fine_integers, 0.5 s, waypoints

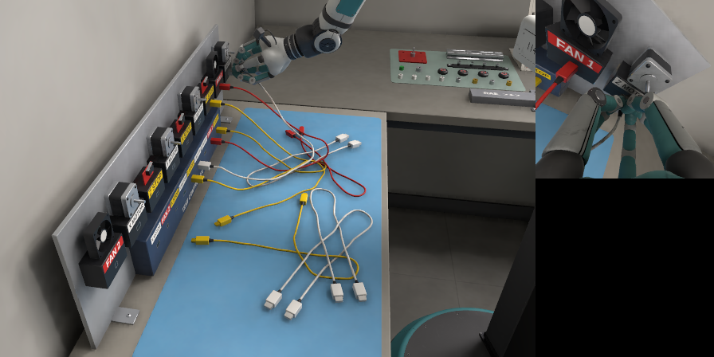R 640 -518 148, 86 -30 -42, -43 -86 -27, 7, tips 0 -8 141, 2 1 138, 8 9 143, 1 15 144, -8 -11 142. Camera 723 708 688, -10 -80 -59, -99 14 -1
64048,-51808,14815,25016,-8177,16804,730,0,-828,14147,190,63,13783,800,861,14281,60,1490,14370,-797,-1143,14238

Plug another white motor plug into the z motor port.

64115,-51887,14873,24986,-8133,16848,1676,0,831,12892,-1587,532,12116,-1079,-1461,11905,1152,-1604,11785,1725,842,11845
